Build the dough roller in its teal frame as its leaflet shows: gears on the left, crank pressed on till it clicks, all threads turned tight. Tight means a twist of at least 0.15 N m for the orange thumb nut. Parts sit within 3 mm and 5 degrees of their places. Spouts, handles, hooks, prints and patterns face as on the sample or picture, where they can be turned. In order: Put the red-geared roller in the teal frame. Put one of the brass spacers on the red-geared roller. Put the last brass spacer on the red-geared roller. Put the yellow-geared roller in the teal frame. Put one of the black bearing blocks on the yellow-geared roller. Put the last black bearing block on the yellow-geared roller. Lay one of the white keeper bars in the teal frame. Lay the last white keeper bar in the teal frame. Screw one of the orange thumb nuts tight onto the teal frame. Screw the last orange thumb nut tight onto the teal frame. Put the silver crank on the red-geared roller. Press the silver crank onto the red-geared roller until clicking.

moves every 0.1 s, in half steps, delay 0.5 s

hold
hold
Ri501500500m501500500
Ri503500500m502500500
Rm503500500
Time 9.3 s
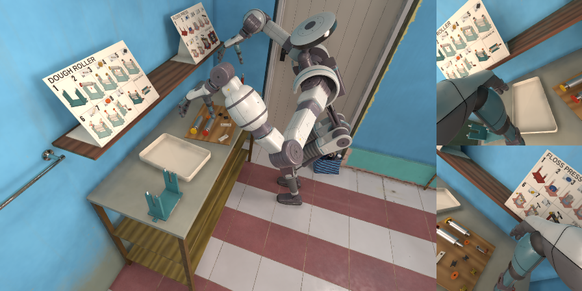C542 R518658630500600500402500520119t521486652i530630654m506630655e577626733 L476663485501600500598499480119t521514652i530370654m506370654e574686441

Ri503501500
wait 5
B500502500
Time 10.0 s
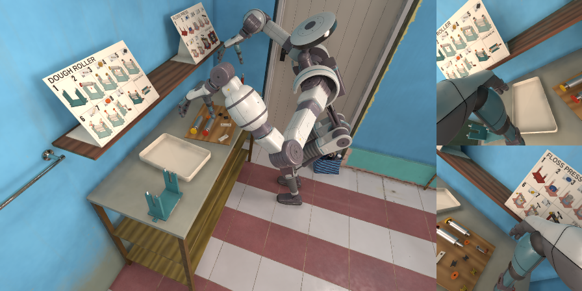C542 R518658630500600500402500520119t521486652i533630654m509630655e577626733 L476663485501600500598499480119t521514652i530370654m506370654e574686441

B501505501
B501508501
B501510502
B501512502
B502514503
B502516503
B502519503
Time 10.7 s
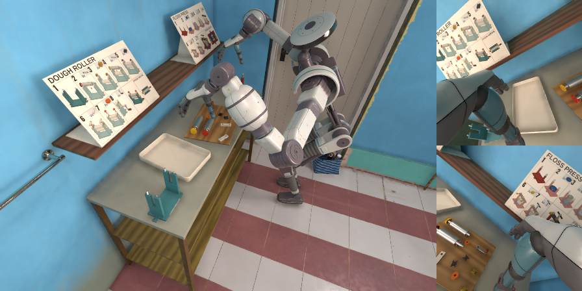C542 R518658629500600500402500520119t521486652i534630654m509630655e577626732 L476663484501600500598499480119t521514652i530370654m506370654e574686440

B503521503
B503523504
B503525505
B503527505
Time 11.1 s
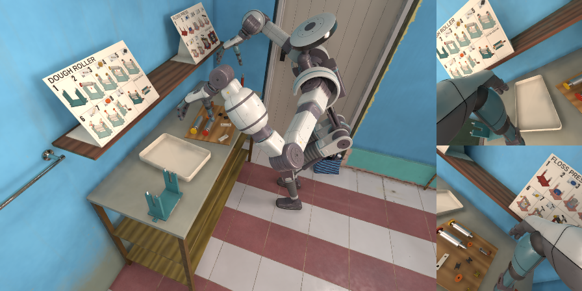C542 R516658623500600500402500519119t521486652i534630654m509630655e575626727 L475663478501600500598499481119t521514652i530370654m506370654e573686435

B503529505
B504530505
B504532506
B504534506
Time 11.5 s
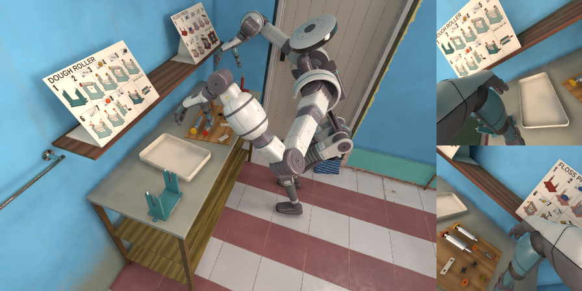C542 R513658614500600500402500518119t521486652i534630654m509630655e571626718 L473663468501600500598499482119t521514652i530370654m506370654e572686426

B504535506
B504536506
B504537507
B505539507
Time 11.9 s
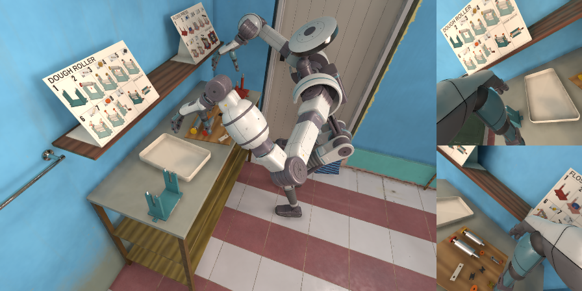C542 R509658600500600500401500517119t521486652i534630654m509630655e565626705 L471663454501600500599499483119t521514652i530370654m506370654e571686413

B505539507
B505540507
B505541507
B505541507
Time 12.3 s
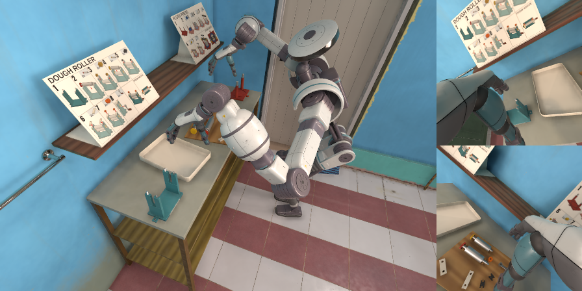C542 R505658583500600500401500515119t521486652i534630654m509630655e559626689 L469663436501600500599499485119t521514652i530370654m506370654e570686397

B505541507
B505542507
B505542507
B504542507
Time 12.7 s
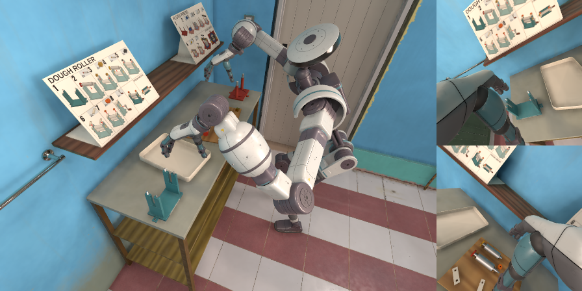C542 R500658564500600500401500513119t521486652i534630654m509630655e551626671 L467664416501600500599499487119t521514652i530370654m506370654e569686380

B504542508
B505541507
B505540507
B505540507
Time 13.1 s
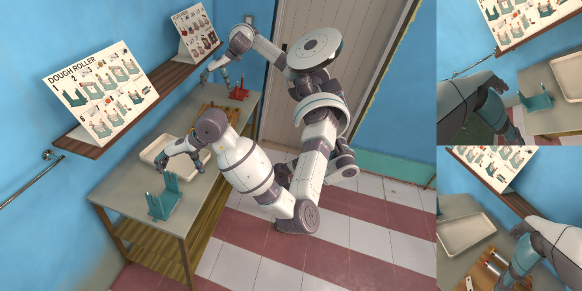C542 R495658544500600500401500511119t521486652i534630654m509630655e544626652 L466663396501600500599499489119t521514652i530370654m506370654e568686361

B505539507
B505538507
B504537507
B504537506
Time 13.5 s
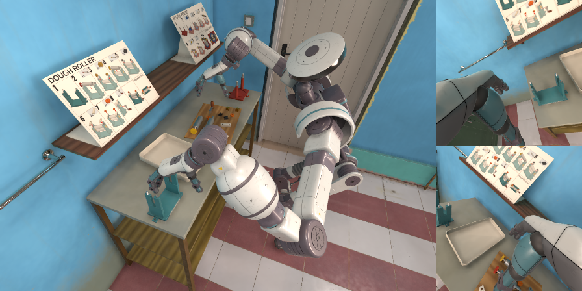C542 R491658523500600500400500509119t521486652i534630654m509630655e538626632 L465663374501600500600499491119t521514652i530370654m506370654e568686342

B504535506
B504533506
B504532506
B504530505
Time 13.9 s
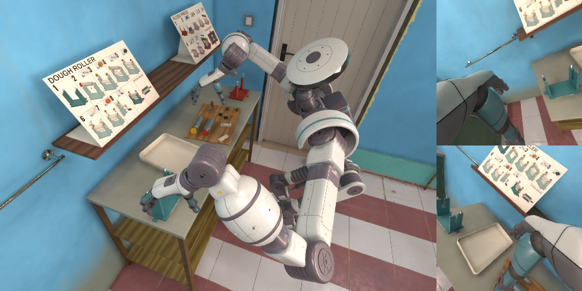C542 R487658504500600500400500507119t521486652i534630654m509630655e532626614 L464664355501600500600499493119t521514652i530370654m506370654e567686324

B503529505
B503527505
B503525504
B503522504
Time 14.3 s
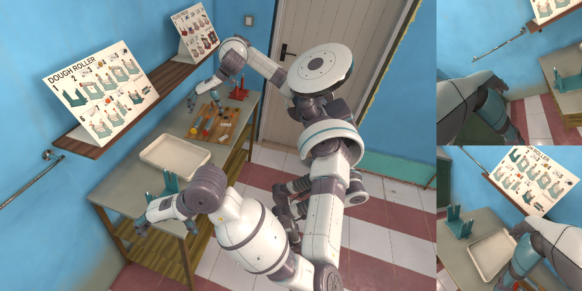C542 R484658486500600500400500505119t521486652i534630654m509630655e527626597 L464664337501600500600499495119t521514652i530370654m506370654e568686308

B502520503
B502518503
B502517503
B502514503
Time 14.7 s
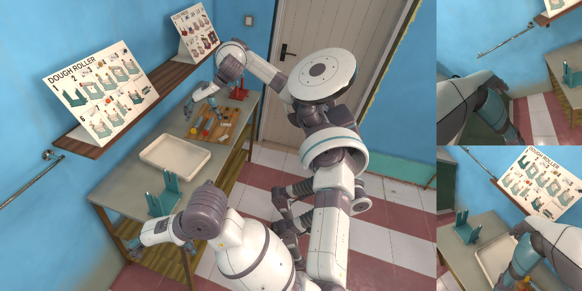C542 R482658472500600500400500503119t521486652i534630654m509630655e523626583 L464663322501600500600499497119t521514652i530370654m506370654e568686295

B501512502
B501509501
B501507501
B501504501
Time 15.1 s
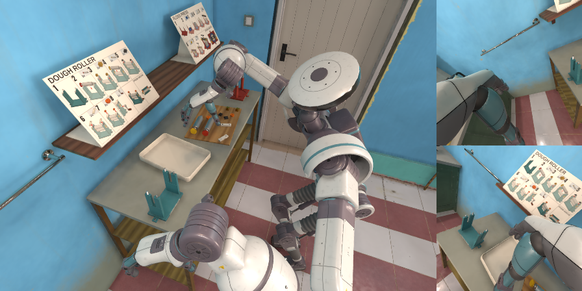C542 R481658462500600500400500502119t521486652i534630654m509630655e521626574 L464664312501600500600499498119t521514652i530370654m506370654e569686286

hold
hold
hold
hold
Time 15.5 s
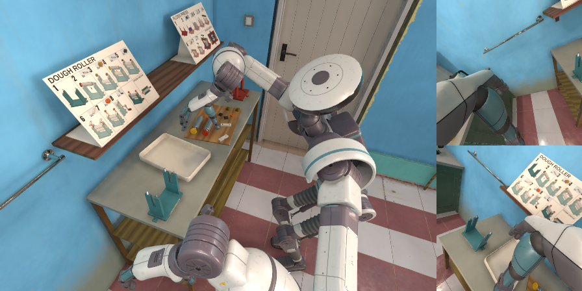C542 R480658455500600500400500502119t521486652i534630654m509630655e519626568 L464664305501600500600499498119t521514652i530370654m506370654e569686280

hold
hold
R500498500 L500498500
R500488500e487516495 L500488500e502488501
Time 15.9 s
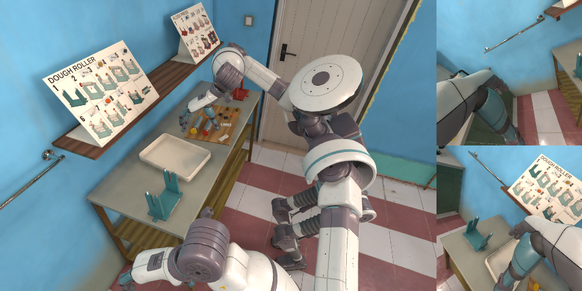C542 R480658454500600500400500502119t521486652i534630654m509630655e519626566 L464664304501600500600499498119t521514652i530370654m506370654e569686279

R502474501e478524489 L502474501e503474499
R502462501e477518487 L502460501e500464500
R502452501e481508484 L502450501e495460502
R500450500e486496486 L500450500499500502500e497460503
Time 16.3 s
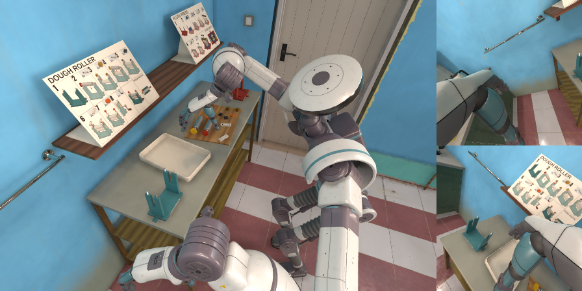C542 R480658454500600500400500502119t521486652i534630654m509630655e519626567 L464663304501600500600499498119t521514652i530370654m506370654e569686279

R500458500501500503500e489490489 L500458500e499462502
R500460500e493486491 L500462500e501462503
R500456500500500500500e494480489 L501454498e499458502
R500460500e497480492 L500458500e501460503
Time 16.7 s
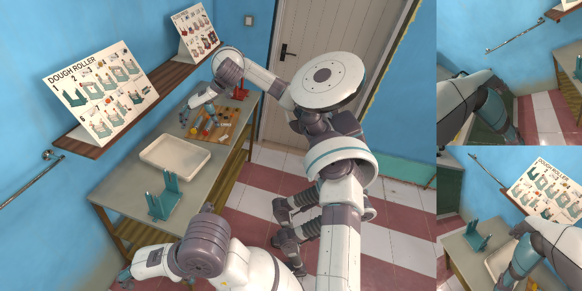C542 R480653454500600500400500501119t521486652i534630654m509630655e516629565 L465658304501600500600499499119t521514652i530370654m506370654e569681279

R500458500e497478492 L500458500e501458503
R500456500e499474491 L500456500e504456501
R501458498e499476491 L500456500e504458501
R503462499e499478491 L500460500502500501500e503460503
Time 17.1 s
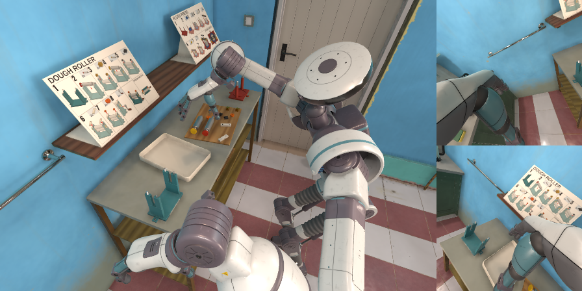C542 R480643454499600500400499501119t521486652i534630654m509630655e513627562 L465648304500600500600500498119t521514652i530370654m506370654e568673279

R500458500e501476492 L500458500e505458504
R497454501e500478489 L500456500e505452504
R497460501e501484487 L500460500e505454504
R497474501e503492488 L498472499498500499500e510460502
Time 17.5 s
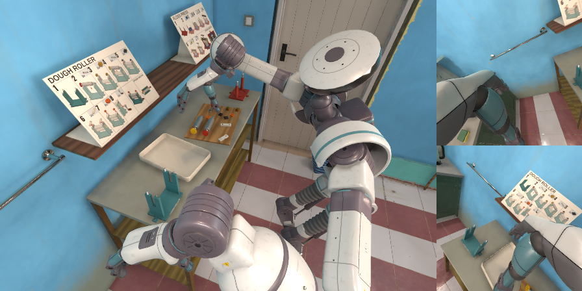C542 R480633454499600500400499502119t521486652i534630654m509630655e513622560 L465639304500600500600500499119t521514652i530370654m506370654e568663280

R498490499e500506489 L496490500e510472502
R496502499501500498500e496520490 L496504500501500498500
R498506499 L497508501501500498500
hold
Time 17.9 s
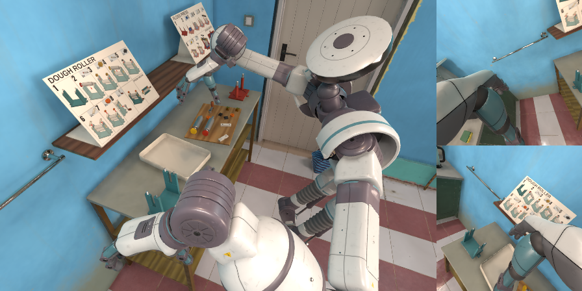C542 R480624454499600500400499501119t521486652i534630654m509630655e513617558 L465630304500600501600500499119t521514652i530370654m506370654e569654281

hold
hold
R503514519t500502501i500497501m500497500e520484530
R501534539500502500500t500506501i500494501m500494500e545470565
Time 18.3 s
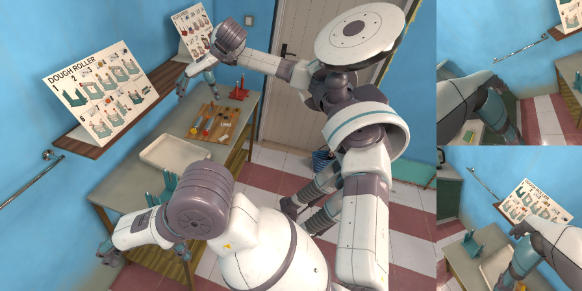C542 R480621454500600500400500501119t521486652i534630654m509630655e513618556 L465627304501600500600499499119t521514652i530370654m506370654e571648281

R502554565500504500500t500509501i500491501m500491500e570464595
R506566582497506501500t500511501i500490500m500489500e579486599
R507574589497506501500t500511501i500490500m500489500e579520594
R505576588500506500500i500489500m500489500
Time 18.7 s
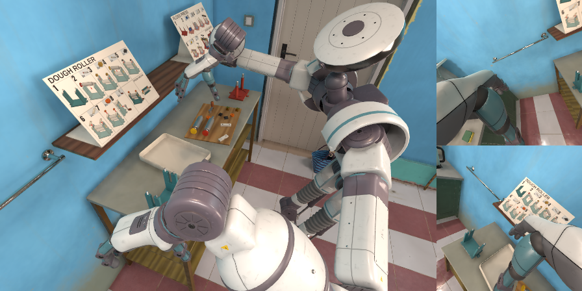C542 R480622454500600500400500501119t521486652i534630654m509630655e513619556 L464627304501600500600499499119t521514652i530370654m506370654e571648281

R504576586500506500500t500504499i500489500m500489500
R502576585500506500500t500501498i500489500m500489500 L499500497
R505574584500504500500t500504499i500489500m500489500
R505572584500504500500t500508500i500495500m500495500
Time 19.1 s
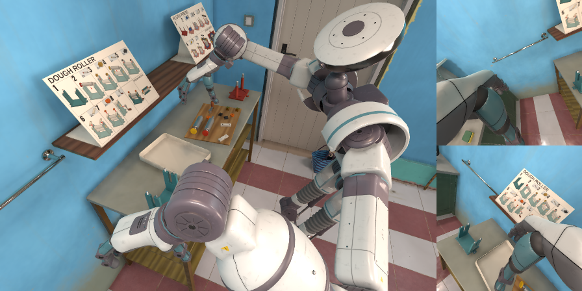C542 R480632466500600500400500504107t521494653i534620655m509621654e525614573 L464627304501600500600499499119t521514652i530370654m506370654e571648281

R506572587500506500500t500510500i500496500m500495500
R504574586500506500500t500506500i500499500m501500500
R504576586500506500500t500506500i500494499m500495499
R504578586500506500500t500499500i500499500m500499500
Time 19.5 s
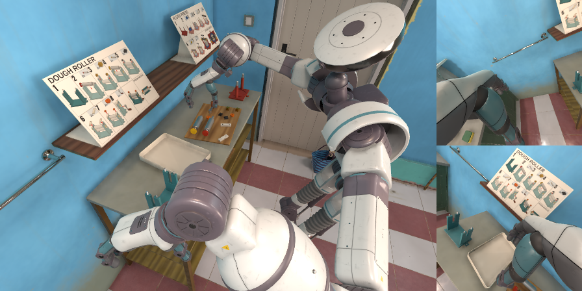C542 R481649484500600500400500508084t522502654i534607655m509607654e540624589 L464627304501600500600499499119t521514652i530370654m506370654e571648281

R504576586500506500500t500502500
R506576587502506501500t500502499i500501500m500499500
R504576586501506503500t501517498i499493499m500493498
R504576586499506502500t500501500i500501500m500501500
